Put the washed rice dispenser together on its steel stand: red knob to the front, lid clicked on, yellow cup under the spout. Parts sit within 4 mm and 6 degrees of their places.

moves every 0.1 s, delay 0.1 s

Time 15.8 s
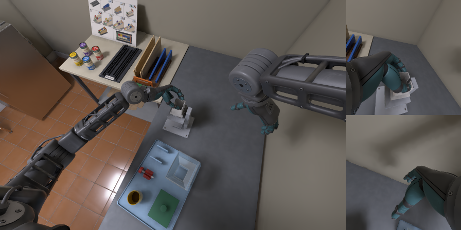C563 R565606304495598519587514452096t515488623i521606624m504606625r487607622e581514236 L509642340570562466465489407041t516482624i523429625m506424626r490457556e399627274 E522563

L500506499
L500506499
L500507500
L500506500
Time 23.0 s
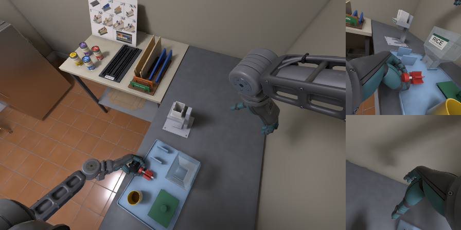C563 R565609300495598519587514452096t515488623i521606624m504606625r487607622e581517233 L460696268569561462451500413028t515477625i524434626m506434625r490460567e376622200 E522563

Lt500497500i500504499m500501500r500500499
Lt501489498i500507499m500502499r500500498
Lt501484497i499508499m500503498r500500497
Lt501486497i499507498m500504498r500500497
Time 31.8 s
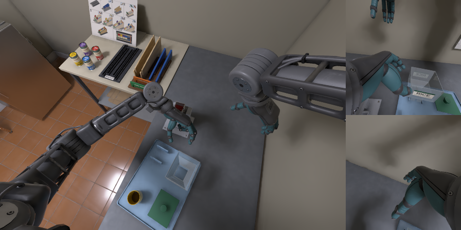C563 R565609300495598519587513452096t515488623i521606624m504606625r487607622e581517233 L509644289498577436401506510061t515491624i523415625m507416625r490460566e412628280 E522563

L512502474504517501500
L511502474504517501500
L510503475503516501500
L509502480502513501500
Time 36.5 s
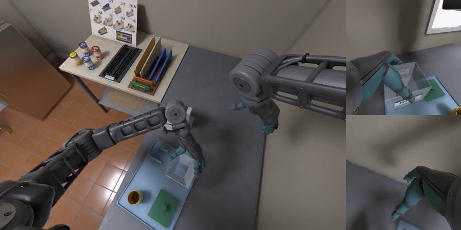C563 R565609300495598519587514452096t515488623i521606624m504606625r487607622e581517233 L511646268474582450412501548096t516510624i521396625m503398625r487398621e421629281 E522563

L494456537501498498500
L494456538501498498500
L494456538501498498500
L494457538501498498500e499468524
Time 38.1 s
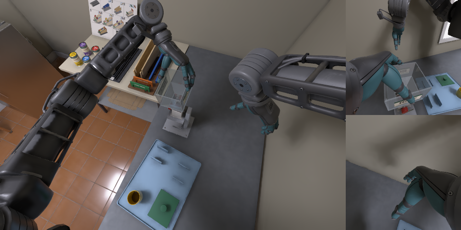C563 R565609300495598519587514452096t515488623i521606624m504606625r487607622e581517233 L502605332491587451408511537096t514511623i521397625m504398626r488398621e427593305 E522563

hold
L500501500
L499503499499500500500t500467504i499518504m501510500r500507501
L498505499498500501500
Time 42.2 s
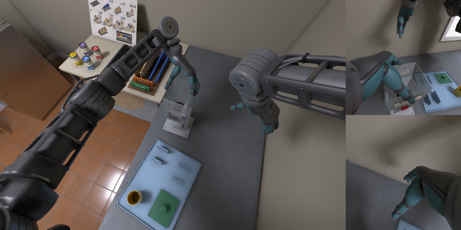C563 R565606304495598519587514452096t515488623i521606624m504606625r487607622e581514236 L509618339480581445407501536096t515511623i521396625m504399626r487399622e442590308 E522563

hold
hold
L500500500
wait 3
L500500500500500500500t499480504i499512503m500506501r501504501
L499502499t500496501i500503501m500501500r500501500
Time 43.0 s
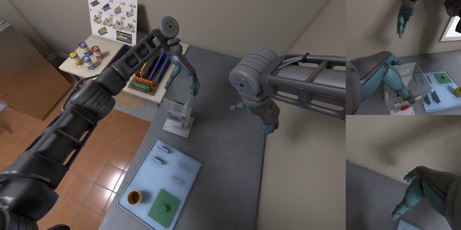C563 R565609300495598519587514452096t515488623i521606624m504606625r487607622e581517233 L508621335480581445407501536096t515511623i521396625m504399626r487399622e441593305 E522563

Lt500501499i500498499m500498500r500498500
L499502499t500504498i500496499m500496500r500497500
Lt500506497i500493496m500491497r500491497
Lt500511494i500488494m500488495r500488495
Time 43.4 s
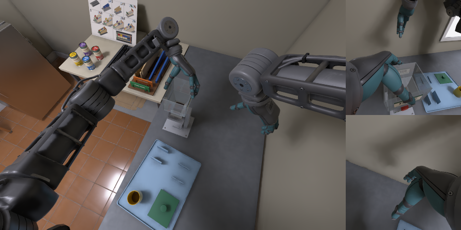C563 R565606304495598519587514452096t515488623i521606624m504606625r487607622e581514236 L509619338480581445407501536096t515514622i521394624m504396626r487396622e442591308 E522563

Lt500506496i500491494
Li500495497m500495497r500494497
Lt500499500i500500499
Lt499499500
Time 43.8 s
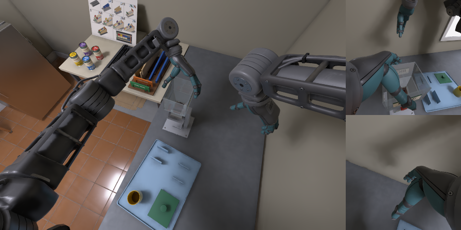C563 R565606304495598519587514452096t515488623i521606624m504606625r487607622e581514236 L509619338479581445407501536096t515522617i521385618m504385621r487384617e441591308 E522563

Lt500500501
Lt500501500
L500496500t501500500
L500486500
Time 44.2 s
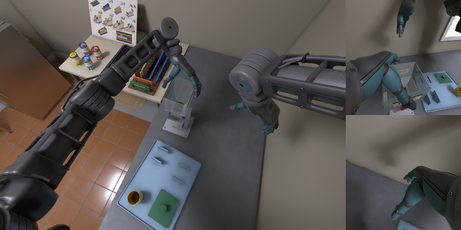C563 R565609300495598519587514452096t515488623i521606624m504606625r487607622e581517233 L508621335480581445407501536096t515521618i521385618m504385620r487384616e441593304 E522563

L500475500
L500471500
L500475500e499487504
L500486500e498490503
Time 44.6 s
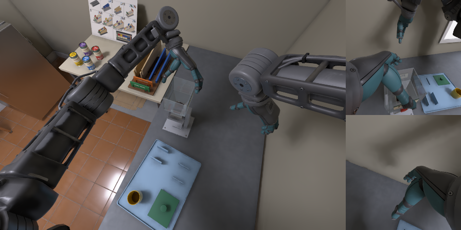C563 R565606304495598519587514452096t515488623i521606624m504606625r487607622e581514236 L509609338480581445407501536096t516521618i521385618m504385620r487384616e441588309 E522563

hold
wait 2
Li500501501
Lt499498502i501503503m501502501r500514503
Lt499495504i502508505m502505503r500550497
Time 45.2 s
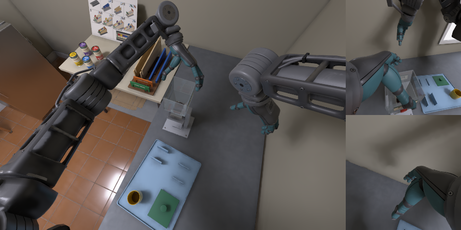C563 R565609300495598519587514452096t515488623i521606624m504606625r487607622e581517233 L508609334480581445407501536096t516521618i521385619m504385620r487384616e440588306 E522563

Lt500491505i502508505m502507504r502570472
Lm502507504r503558453
Lr503528453
hold
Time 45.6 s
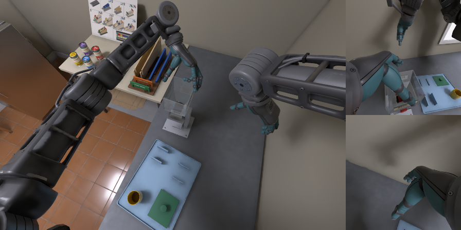C563 R565609300495598519587514452096t515488623i521606624m504606625r487607622e581517233 L508610334480581445407501536096t515514622i523393624m506391624r489454593e440588306 E522563

hold
L498496488499499500500t500496501i500502501m500502500
L495493475498497501500t500484501i500512501m500512500
L491492462497495501500
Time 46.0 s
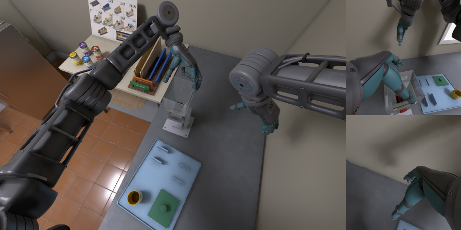C563 R566606304495598519587514452096t515488623i521606624m504606625r487607622e581514236 L509606337480581445407501536096t515511623i523394624m507394625r490460566e439586310 E522563

L490493454497494501500t500488500i500512500m500512500
L489496450496494500500t500489500i500510500m500512500
L489500449496494500500t500493500i500512500m500512500e459519487
L490507449496494501500t500493500i500511500m500512500
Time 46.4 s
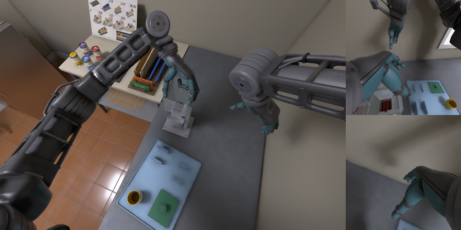C563 R565606304495598519587514452096t515488623i521606624m504606625r487607622e581514236 L505603319483578440404501528070t515494624i523410625m506409625r490460566e423596307 E522563

L490513450496494501500t500495500i500504500m500505500
L490519452496494500500t500499500m500501500
L490524454496494500500t500492499i500503499m500503499r500499499
L491529456496495501500t500499500i500502500m500502500r500499500
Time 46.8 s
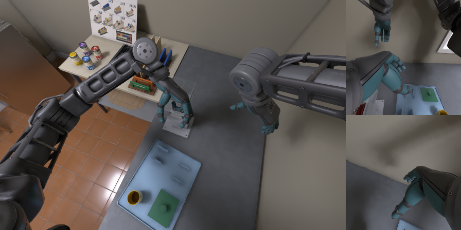C563 R565606304495598519587514452096t515488623i521606624m504606625r487607622e581514236 L501608298488575435402501520053t515487624i523418626m506419626r490460566e408603300 E522563

L492533459496495501500t500493499i500504499m500505499r500500499
L493536462497495500500t500502500i501500500m500500501r500500501
L493539465498496500500m500499500
L493541467498496501500e478506479
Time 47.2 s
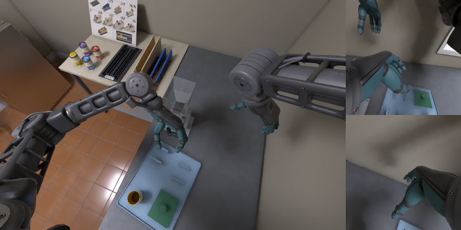C563 R565606304495598519587514452096t515488623i521606624m504606625r487607622e581514236 L498621280492572431401501512045t516482624i523422625m506422625r490460566e395609290 E522563

L494543469498496501500e480505480
L493545472498496500500
L494546473498497500500
L495546473498497500500
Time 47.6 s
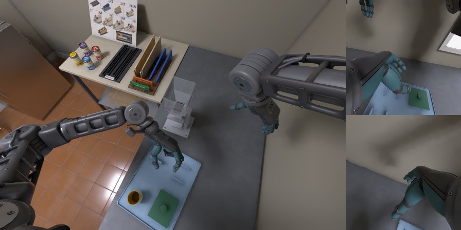C563 R565606304495598519587514452096t515488623i521606624m504606625r487607622e581514236 L495639267496570428400501507049t515485624i524421625m506420625r490460567e387612281 E522563

L495546475498497500500
L495547475499497500500
L495547475499497501500
L495545476499497501500
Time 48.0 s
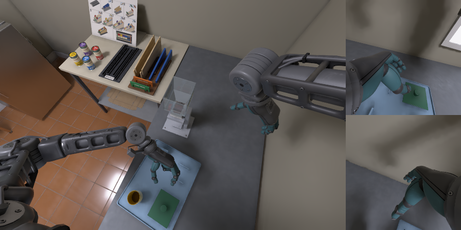C563 R565609300495598519587514452096t515488623i521606624m504606625r487607622e581517233 L492661252499568426400501502049t515485624i524421625m506420625r490460567e383619269 E522563

L495542477498497500500
L496535481
L498525486499499500500
L499513494
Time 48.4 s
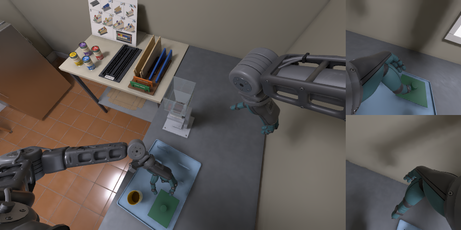C563 R565609300495598519587514452096t515488623i521606624m504606625r487607622e581517233 L490678243501566425400500499049t515485624i524421625m506420625r490460567e382623262 E522563

hold
hold
hold
hold
L500500500
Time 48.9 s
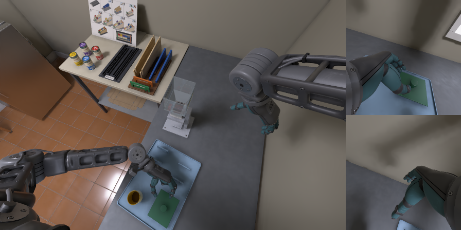C563 R565609300495598519587514452096t515488623i521606624m504606625r487607622e581517233 L490682241501566424400500498049t515485624i524421625m506420625r490460567e382624261 E522563

L500504495500499500500
L501512486
L501519478
L501521474501500500500
L501520477
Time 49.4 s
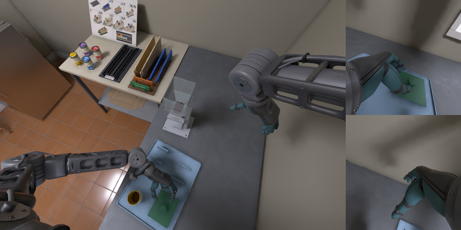C563 R565606304495598519587514452096t515488623i521606624m504606625r487607622e581514236 L491683240502565424400500498049t515485624i524421625m506420625r490460567e383623262 E522563

L500516481
L500511487
hold
hold
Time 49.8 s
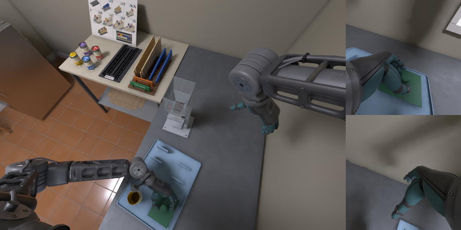C563 R565609300495598519587514452096t515488623i521606624m504606625r487607622e581517233 L490693228502566425400500498049t515485624i524421625m506420625r490460567e383629255 E522563

L500500501
hold
Lt500495500i500505500m500505500
hold
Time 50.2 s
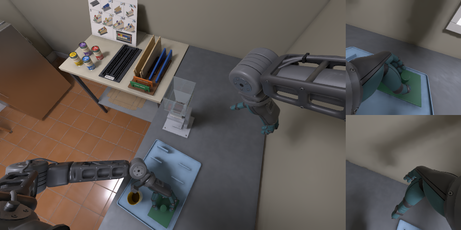C563 R565609300495598519587514452096t515488623i521606624m504606625r487607622e581517233 L490693228502566425400500497049t515485624i524421625m506420625r490460567e383629254 E522563

Lm500505500
Lt500496500i500504500m500505500
Li500504500m500505500
Lt500497500i500504500m500505500
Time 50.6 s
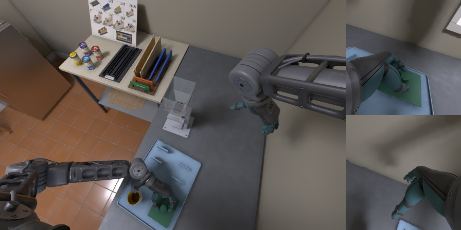C563 R565609300495598519587514452096t515488623i521606624m504606625r487607622e581517233 L490693228502566425400500497037t516479624i524427625m506427625r490460567e383629254 E522563

Lt499497500i500504500m500505500
Lt499497500i500504500m500505500
Lt500497500i500504500m500505500
Lt500496500i500504500m500505500
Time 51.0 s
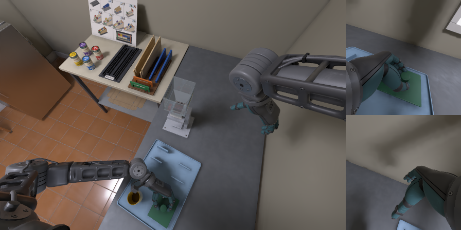C563 R565609300495598519587514452096t515488623i521606624m504606625r487607622e581517233 L490693228502566425400500497028t515476624i524432625m506434625r490460567e383629254 E522563

Li500504500m500505500
Lt500501500i500502500m500505500
Lt500498500i499500500m500501500r500500499
Lt501492498i499502499m500502498r500500498
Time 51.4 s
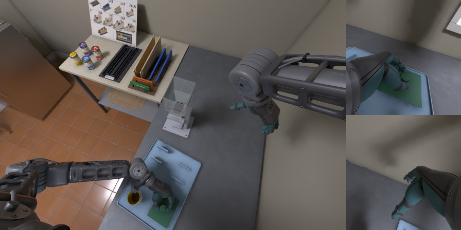C563 R565609300495598519587514452096t515488623i521606624m504606625r487607622e581517233 L490693228502566425400500497025t515476624i524435625m506438626r490460567e383629254 E522563

Lt501486497i499505499m500503498r500500497
Lt501486497m500505498r500500497
Li499506498m499506498r500500497
Li499507498r500500497
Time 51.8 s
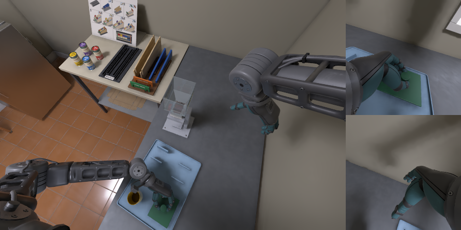C563 R565609300495598519587514452096t515488623i521606624m504606625r487607622e581517233 L490693228502566425400500497022t515473624i524434625m507437625r490460563e383629254 E522563

L500494501r500500497
L501482502r500500497
L502470509
L503462519500499500500r500499497e493486516
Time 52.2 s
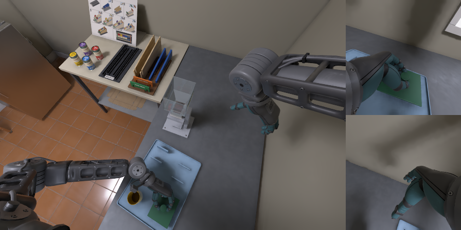C563 R565609300495598519587514452096t515488623i521606624m504606625r487607622e581517233 L491688228502566425400500497022t515473624i524435625m506438625r490459560e383628255 E522563

L504458527
L504456531499499500500
L505456532499498500500r500499498
L505457532
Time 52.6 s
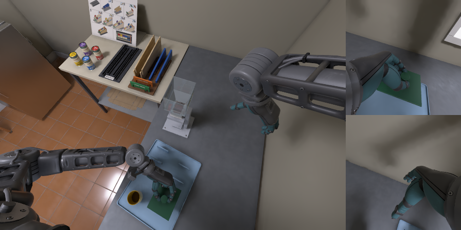C563 R565606304495598519587514452096t515488623i521606624m504606625r487607622e581514236 L493668243503566425400500496022t515473624i524435625m506438625r490459557e381619266 E522563

L505457532500499500500
L505457532
L505457532500499500500
L505457532
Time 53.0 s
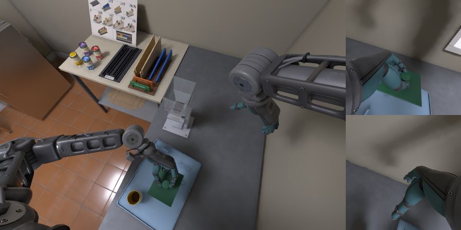C563 R565609300495598519587514452096t515488623i521606624m504606625r487607622e581517233 L494653253504566425400500494022t515473624i524435625m506438625r490458556e381617269 E522563

L505456531500498500500
L505456532
L505457532
L506458533499499499500
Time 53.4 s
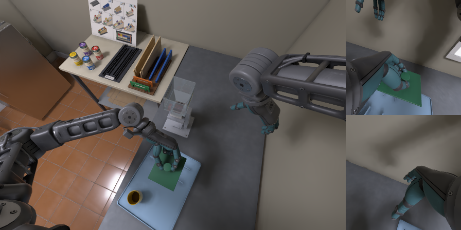C563 R565609300495598519587514452096t515488623i521606624m504606625r487607622e581517233 L497632268506566426400500492022t515473624i524435625m506438625r490458556e384612278 E522563

L506459534
L505460535500498500500e515489520
L506461537e517488521
L506463539500498500500e519489520
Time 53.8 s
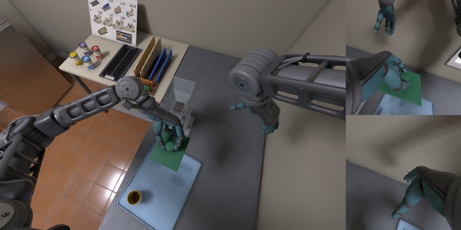C563 R565609300495598519587514452096t515488623i521606624m504606625r487607622e581517233 L499617280508566425400500490022t515473624i524435625m506438625r490458556e389610283 E522563

L507466541
L507470543500498500500
L507474546
L508479548500498500500
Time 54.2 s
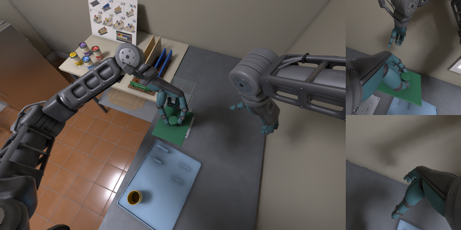C563 R565609300495598519587514452096t515488623i521606624m504606625r487607622e581517233 L502604298510566426401501488022t515473624i524435625m506438625r490458556e398606292 E522563

L508487550500498500500
L508496552500498500500
L508505551500498500500
L508514549500498500500t500488497r500499500
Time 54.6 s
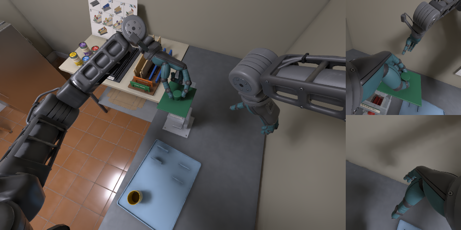C563 R565609300495598519587513452096t515488623i521606624m504606625r487607622e581517233 L505599319511566425401501485022t515473624i524435625m506438625r490458556e410601299 E522563

L507519541500498500500
L505519531
L503513519
L501507509
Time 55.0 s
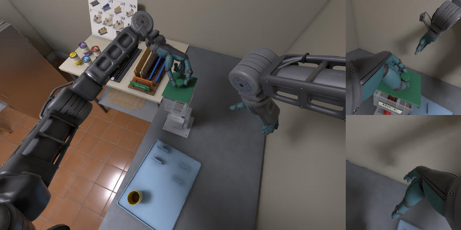C563 R565606304495598519587513452096t515488623i521606624m504606625r487607622e581514236 L509604338513565425401501484022t514473624i524435625m506438625r490457556e422596306 E522563

L500502502
hold
hold
L500506500501500502500e497498500
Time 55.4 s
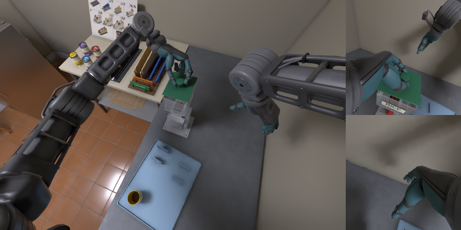C563 R565609300495598519587514452096t515488623i521606624m504606625r487607622e581517233 L508607336513566426401501483022t514473624i524435625m506438625r490457556e423599303 E522563

L500512499502500503500
L500513499
L500510499501500501500
L500507500
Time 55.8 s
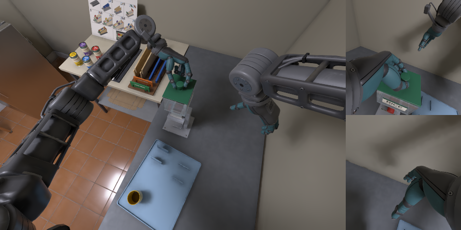C563 R565609300495598519587514452096t515488623i521606624m504606625r487607622e581517233 L508611336511567427401498483022t514473624i524435625m506438625r490457556e422599302 E522563

L500506500
hold
hold
hold
L500505500
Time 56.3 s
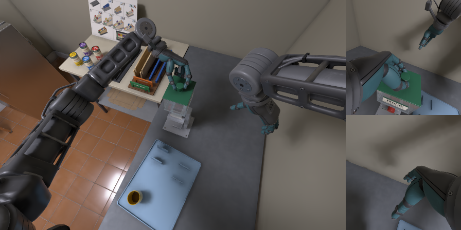C563 R565606304495598519587514452096t515488623i521606624m504606625r487607622e581514236 L509611339511568427401498484022t514473624i524435625m506438625r490457556e423597306 E522563

L500509500
L500513500
L500516499
L499518498
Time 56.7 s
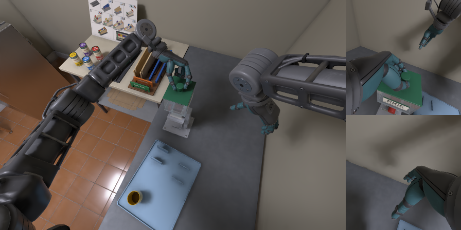C563 R565606304495598519587514452096t515488623i521606624m504606625r487607622e581514236 L509611340512567427401500484022t515474624i524436625m507439624r490457556e423597306 E522563

L499521498
L498522498
L497522498
L497517497
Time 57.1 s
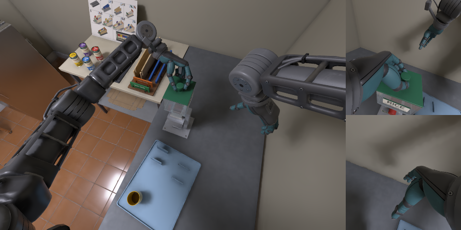C563 R566606304495598519587514452096t515488623i521606624m504606625r487607622e581514236 L510612340513568427401502484020t514474624i524437624m507440622r490457556e423598305 E522563

L496510497
L496504497
L497499498
L498499499
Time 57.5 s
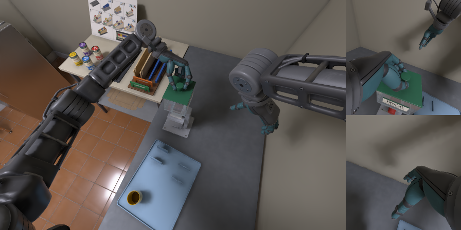C563 R565606304495598519587514452096t515488623i521606624m504606625r487607622e581514236 L509611340512568427401500484020t512474624i524437625m507440623r490457556e423598306 E522563

Lt504487497i499504499
hold
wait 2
Le503503499
Le508508497
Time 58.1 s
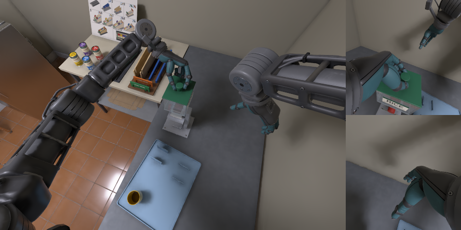C563 R565606304495598519587514452096t515488623i521606624m504606625r487607622e581514236 L509611339512568427401499483021t512474624i523437625m506439623r490457556e423598306 E522563

L500500499e512512496
Le513512496
Lt504491498i500503499e512511496
Lt501497500i500501500m500501500
